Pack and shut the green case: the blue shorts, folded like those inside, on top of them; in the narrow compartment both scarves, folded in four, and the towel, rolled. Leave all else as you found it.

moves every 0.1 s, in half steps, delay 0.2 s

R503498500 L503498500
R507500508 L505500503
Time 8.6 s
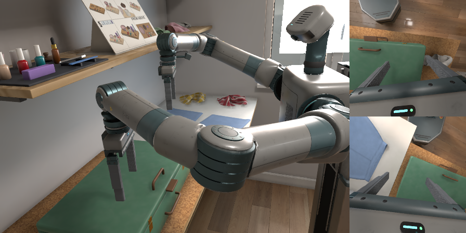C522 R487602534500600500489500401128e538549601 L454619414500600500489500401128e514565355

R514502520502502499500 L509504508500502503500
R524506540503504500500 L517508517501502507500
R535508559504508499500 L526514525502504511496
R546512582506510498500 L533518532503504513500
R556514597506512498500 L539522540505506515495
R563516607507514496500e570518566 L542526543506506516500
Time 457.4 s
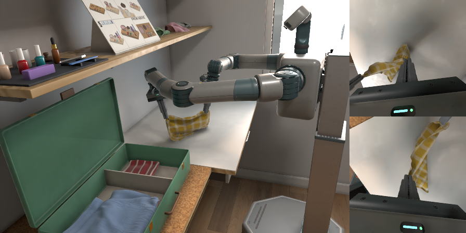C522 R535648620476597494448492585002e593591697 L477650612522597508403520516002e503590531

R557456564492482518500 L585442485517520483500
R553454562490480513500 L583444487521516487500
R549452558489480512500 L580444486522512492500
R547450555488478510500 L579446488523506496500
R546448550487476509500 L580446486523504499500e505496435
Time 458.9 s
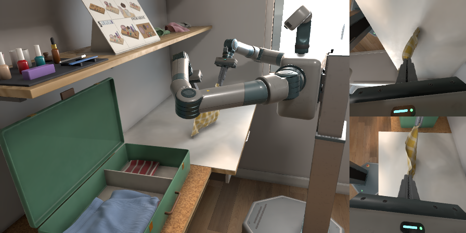C522 R560618652467584457417496556002e646590729 L524618605532584544410513541002e506589495

R497454518494478500500e482494497 L546454489513496510500e507476478
R496464514494484500500e483484496 L535464491511498507500
R498478507497490500500e486488496 L522478495
L513488497
hold
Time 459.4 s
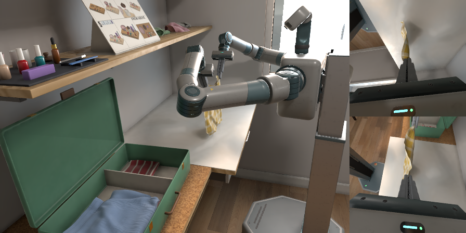C522 R560608657476581447409499541002e645588729 L535608603524581553408502538002e508584489

hold
hold
R502498499
hold
hold
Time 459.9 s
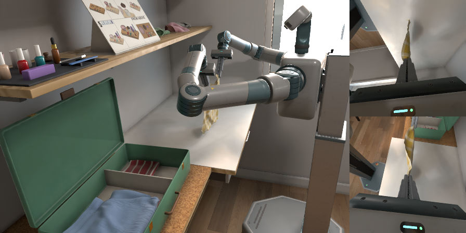C522 R559607658477581446408500539002e644587729 L536606602524580554408501539002e508583488

hold
hold
hold
hold
hold
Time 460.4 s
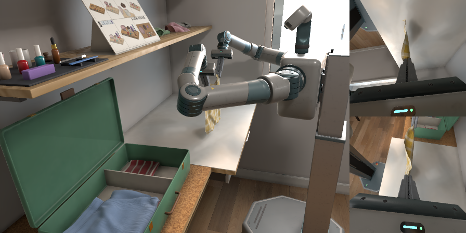C522 R559607658477581446408500539002e644587729 L536606602524580554408501539002e508583488

hold
hold
hold
hold
hold
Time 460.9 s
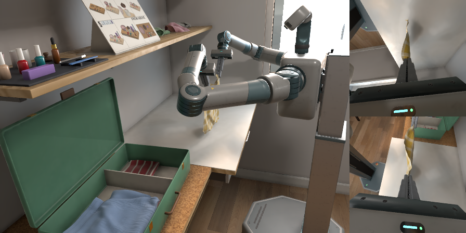C522 R559607658477581446408500539002e644587729 L536606602524580554408501539002e508583488

hold
hold
hold
hold
hold
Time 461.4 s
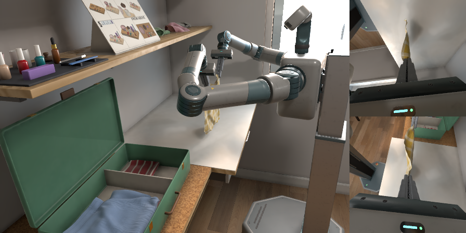C522 R559607658477581446408500539002e644587729 L536606602524580554408501539002e508583488

hold
hold
hold
hold
hold
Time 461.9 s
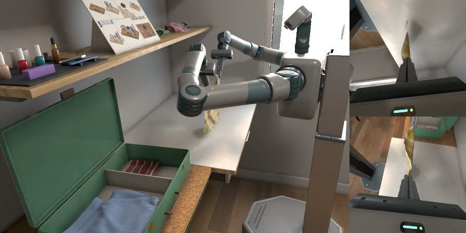C522 R559607658477581446408500539002e644587729 L536606602524580554408501539002e508583488

hold
R500506500 L500506500500500503500
R500516500 L499516498
R497530503 L496532501
R494542505 L490544501
R488552508 L484554503
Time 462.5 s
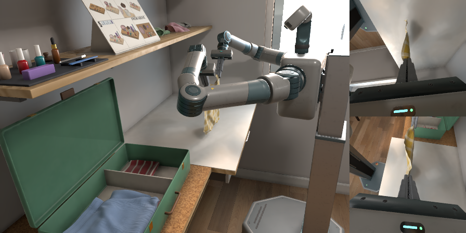C522 R559608658477581446408500539002e644587729 L536607602523581554408501539002e508583488

R481558511 L479558503
R474554512499498498500 L471558506
R469550513 L467552507
R460544518499500496500 L456544514499500498500
R452540520499500496500 L452540518496500495500
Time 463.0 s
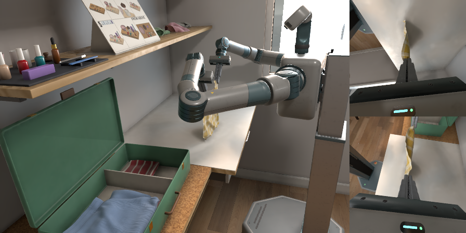C522 R556618660477581446408500539002e644593728 L533617603523581554408501539002e509589486

R444536524498500494500 L444536524498500494500
R441534524498500494500 L441534527498498494500
R443536525499502493500 L441536527498498494500
R444536524 L443536525
R446538523502500496500 L446540523497500497500
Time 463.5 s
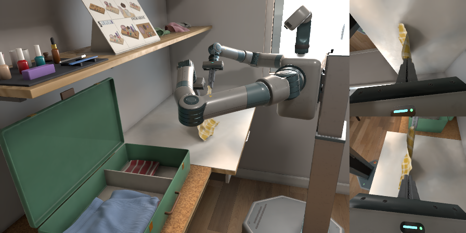C522 R546626664481581444408504538002e637597726 L522626607526581553408504539002e508594489

R449540523500500497500 L449540523497500500500e492514536
R450544522500500497500 L450542522497500500500e493516532
R450546522 L450544522e493514535
R450546522502500499500 L450546522497500500500
R450546522503500497500 L449546520
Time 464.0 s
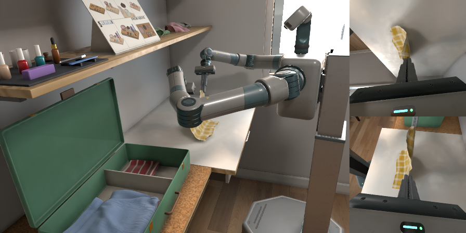C522 R535634669483581444408508539002e627600722 L511634612528581551408507539002e507598495

R452546520 L452548520497500500500
R452548520 L453548519
R454550521502500499500 L453550519497500500500
R456550519502500499500 L456550519
R460548518 L457548518
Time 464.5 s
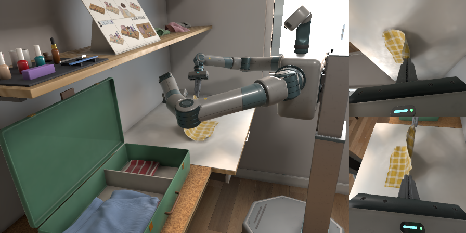C522 R525643673485582444408509538002e619603717 L501643616529582550408509539002e506602502

R463544516503500497500 L465542517498498501500
R471534512 L471534512498498501500
R479524510 L479526510
R488514505 L488516505498500501500
hold
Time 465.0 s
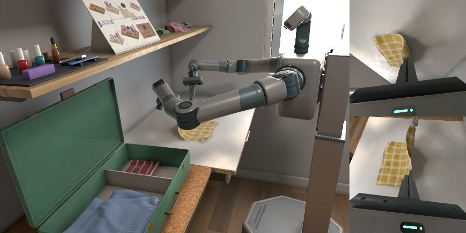C522 R516653676486582445408510538002e611605711 L493653619529582549408510538002e505606508

hold
hold
hold
hold
R510498497501500502500 L509496498501500502500
R516498494501500504500 L515496495501500504500
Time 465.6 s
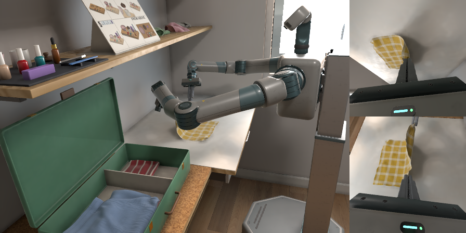C522 R514655677486583445408510538002e609606709 L491655620529583548408510538002e505607509

R526498491504500507500 L525498489504500507500
R534498487505500512500 L534498487503500510500
R543498482506500513500 L543498482506502513500e506498461
R548500480506500516500 L547498481506502516500
R550500478507500518500e567512535 L548498480507502518500
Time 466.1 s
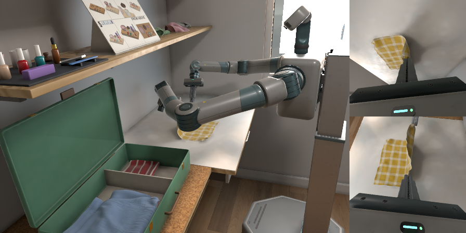C522 R518655676483583447408505539002e614607712 L494655619525583550408505538002e506607506

R551498477508500519500e568508534 L550500478506500519500
R550500478508498519500 L550500478507500518500
R550500478507498518500 L548500480507500518500
R547502478507498518500 L547502481507502518500
R546504479509500516500 L544506481506500519500
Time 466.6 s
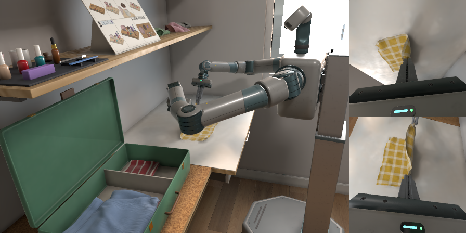C522 R527656672472583452408492539002e628609720 L503655615515583553408492538002e508606496

R544510481510500518500 L544510481506500519500
R543514482510500518500 L543514482504500520500
R541518483510500518500 L541518483504500520500
R541524483510500518500 L541522483504500520500
R539526485511500516500 L538526483506500519500
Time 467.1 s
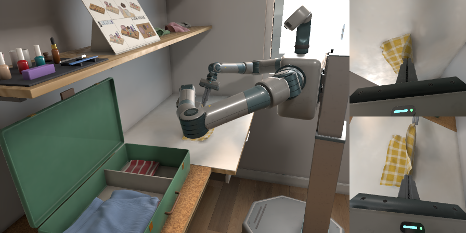C522 R536657668462582458410478538002e640611724 L512657611504583556410479538002e510607489

R538528483510500518500 L538528483507500520500
R538528483510502518500 L538530483507500520500
R540530482508500519500 L539530485507500520500
R540534482508500519500 L541534483507500518500
R538538483507500518500 L539538485507500518500
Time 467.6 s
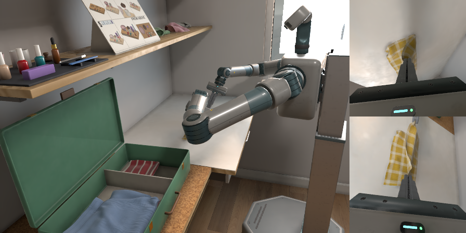C522 R543663665453580464414465537002e650615726 L519663608493580559414465537002e513611484

R535540486507500518500 L537540484507500518500
R531542487507500518500 L531542487508500519500
R526544491508500519500 L524544488508500519500
R520546493508500519500 L518544490508500519500
R515544495507500518500e535528491 L513544491507500518500
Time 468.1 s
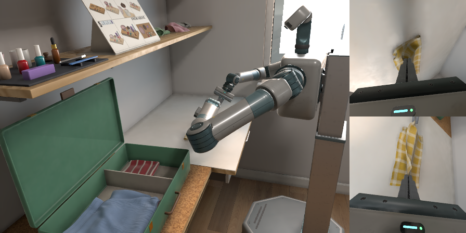C522 R550671662443576468419453534002e661621726 L526671605483576563419453535002e516619481

R510542497507500515500 L509540495507500515500
R506534498506500513500 L505534496506500513500
R504526499 L503526497
R503514500504500507500 L503516497504498507500
hold
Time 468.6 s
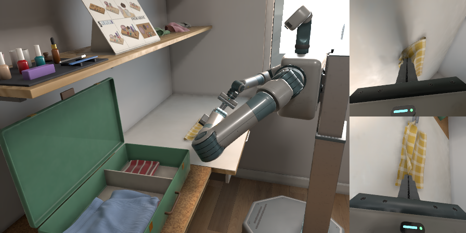C522 R552680661435570471424443532002e668627724 L528679604475571566424443532002e521627478

hold
L502498499500500500500
R502498499500500500500 Le493490501
hold
hold
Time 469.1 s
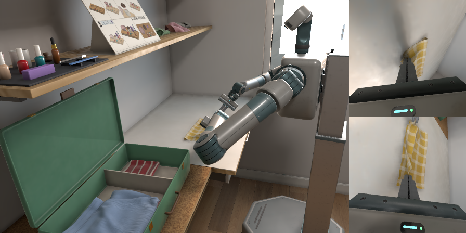C522 R552681662433569472426441531002e670628724 L528681604474569567425441531002e523630477

hold
hold
R503500500501500502500 L503500497500500503500
R506500500503500503500 L503502495501500504500
R507502499502500506500 L506502495502500506500
R507502499502500506500 L505502493504500507500
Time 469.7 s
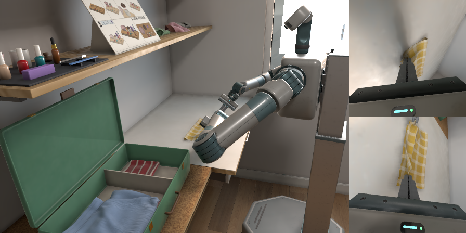C522 R552681661434569472425441531002e670628724 L528681604474569567425441531002e522629478

hold
R503500500503500503500
hold
hold
hold
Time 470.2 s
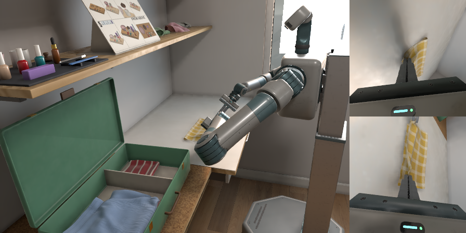C522 R553682661432568472427439531002e672629723 L529681603472567568427438531002e524630476

R503498500500502500510 L502498499498498501510
R503498500500502500507 L502498499498498501507
L503498500500500500500
R502498499500500500500
R502498499500500500508 L502498499500500500508
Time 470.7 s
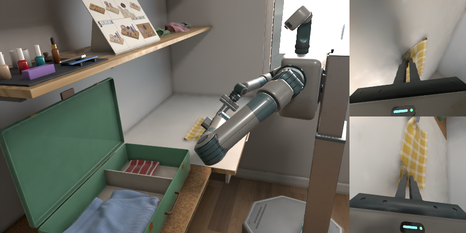C522 R553682662431568473427438531008e672630723 L529682603471568568428438530008e524630477

hold
hold
hold
hold
hold
R514490504500500497503 L504490486497500497503
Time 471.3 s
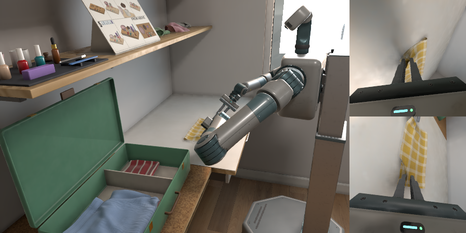C522 R553681662431568473427438531016e672630723 L529681603471568568427438530016e524630477

R528482511501502492510 L509480471495498494510
R544468520500502484500 L512468453490496488500
R551458525500504479503 L516460444487494485503
R541454526505500478500 L509458455487488482500
R524456522507496481500 L505468472490488485500
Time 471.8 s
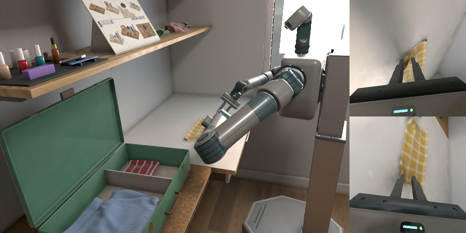C522 R557679664435571474425442532029e674627724 L530679599473571565425442531029e523628475

R510470515507494486500 L504482489494490490500
R504482507
L502496499
hold
hold
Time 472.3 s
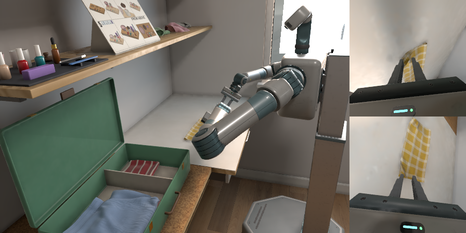C522 R561672667443578475419449528029e673618727 L531674594475576560418450529029e521622473

hold
hold
hold
hold
R500500500
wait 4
R498494501502498499536 L500494500499496498536
R494490505505496496533 L497490503497492497534
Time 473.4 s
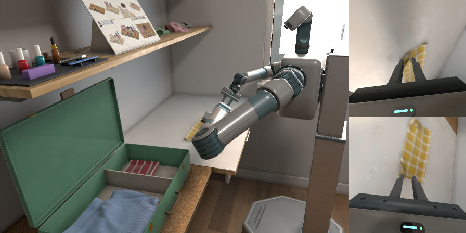C522 R561672668443578475418449528029e672618727 L530674594475576559418450529029e521622474

R489486509506492495500 L493484504496486493500
R484482511509490492496 L491480505494480490494
R480478514511486488500 L490474506494474487500
R475472514512484487497 L489470509491470484491
R473472515514482485500 L491468511491468484500
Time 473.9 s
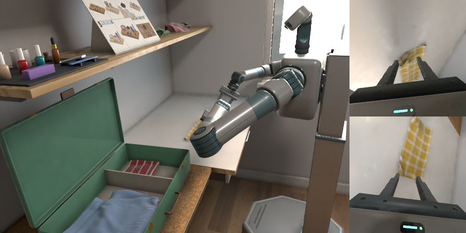C522 R559671669446581476416451523058e669617728 L529672595473579556414454524062e520622477

R472472513515482487497 L492470512490468482497
R472474511515482487500e435468501 L492472512490468482500
R472476511515482487496 L495474515490466482496
R471478509515482487500 L497474515490466482500
R471480509515482487497 L500478516490466482497
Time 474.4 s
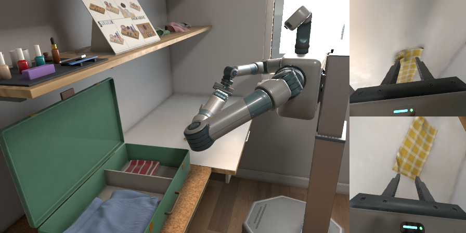C522 R553666672457588478410458508048e658612728 L527666597473585545406466507048e514621488

R470484508514482485500 L500482516490466482500
R470486508514480485500 L502484517491466484500
R470488505514478488500 L503488519493466485500
R469490503514476488503 L505490522497466487500
R467492499512472490500 L507494523499464490500
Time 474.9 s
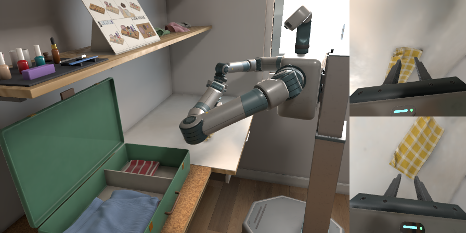C522 R547663674468593482406466492045e644606727 L527662601474591533404478486046e510620502

R465494496512468490504 L510494523502462493506e495506559
R462494490512466492500 L512494526505462496500e493494559
R459494485512464492503 L513494528506462498507e491484560
R459494480512464492500 L516494531506462498500e488472563
R458494475511464491503 L517496533506462498500e489468567
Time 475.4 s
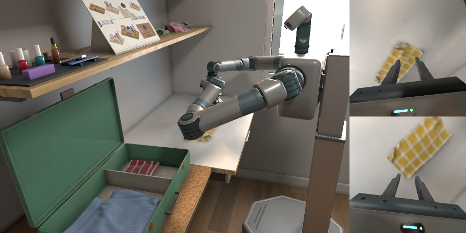C522 R540662673478596484408474471054e632603723 L528662606472592527409484462054e509621514

R458494470511464491500 L519496534506462498500e490466569
R459496467511466491503 L520496536506462498506e492462570
R459496464512466492500 L521496534505462496500e496464572
R462496462512464492500 L523496536505462496500e497460574
R465496459512464492500 L523496536505460496500e499462572
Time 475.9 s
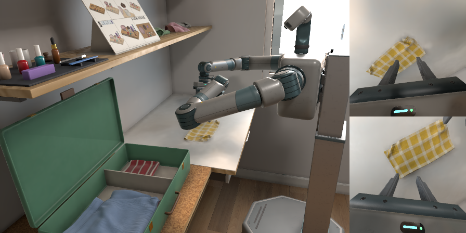C522 R531661668488598487417483447060e617600716 L531661612467592522422487439060e506615528

R468496456511464491504 L524496537506462498504e500460571
R471498454510464494500 L524498540506464498500e503458571
R475502450510464494500 L525502542507466496500e506456569
R477508436510464497500 L526508546509470498500e508464564
R476516423509462498500 L529518552510472499500e512474566
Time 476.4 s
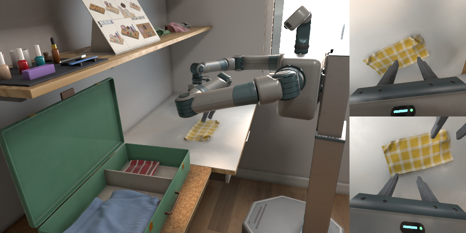C522 R524661660496600492432492427064e603597706 L535661620464592516440491421064e506607542

R477530415509462498500 L527530553511476501500e518496564
R479542418509462498500 L526542549511478501500
R485552434507468499500 L520552538510480499500
R492562457506474500500 L515560524509484498500
R496572477503482500500 L508566512
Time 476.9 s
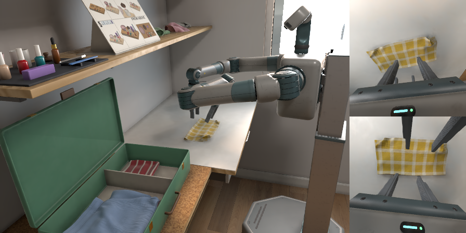C522 R520666646500600498452498412064e592598695 L540666630462591516455497411064e509603556

R499578490 L505570506
R502572496 L503564500503498500500e509542492
R503558497 L502552499e508532493
R502536499 L502532499e505516496
hold
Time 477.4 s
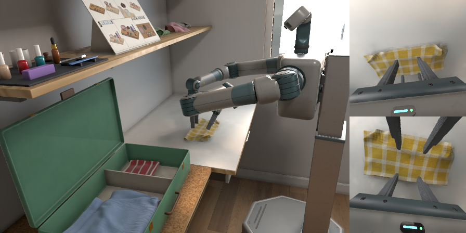C522 R519680641500600500461500408064e589605690 L541679632462591516461500408064e512613558

hold
hold
L502500499
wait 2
R503502500 L502500499
L500502500
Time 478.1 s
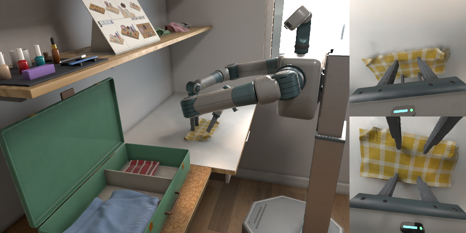C522 R519684641500600500461500408064e589607689 L541683632461591517461500408064e512615557

L498504501
R500502500 L498506501
R500502500 L498506501
L500506500
R502502499 L498506501
L498506501
